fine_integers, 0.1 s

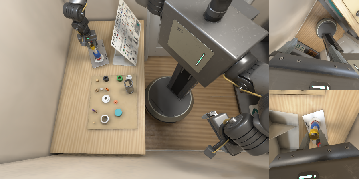R 412 -519 199, 0 1 -100, 92 -39 0, 31. L 304 316 471, -11 0 -99, -23 -97 3, 110. Base. Camera 530 178 1045, -17 -29 -94, -79 62 -5
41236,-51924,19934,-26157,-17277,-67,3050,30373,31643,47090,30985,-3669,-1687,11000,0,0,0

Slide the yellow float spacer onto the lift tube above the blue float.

40656,-53369,18715,-26212,-17296,-36,1980,30426,31718,47083,30984,-3673,-1660,11000,-3,1,-2
